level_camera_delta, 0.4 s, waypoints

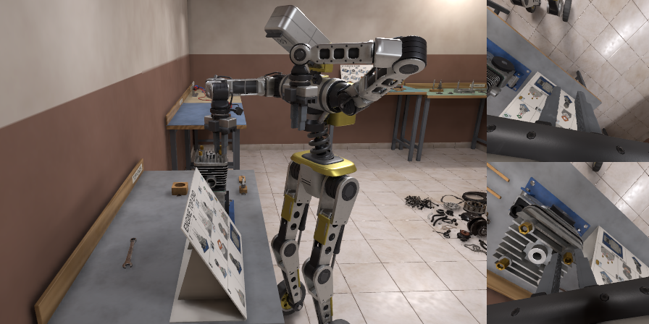R -81 380 1276, 0 100 0, 80 0 -60, 22. L 167 250 1107, 0 100 0, 50 0 -87, 24. Base. Camera 1431, 0 32 95, 100 0 0

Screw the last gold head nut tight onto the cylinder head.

R500500500500495500478 L500500500 B500500500
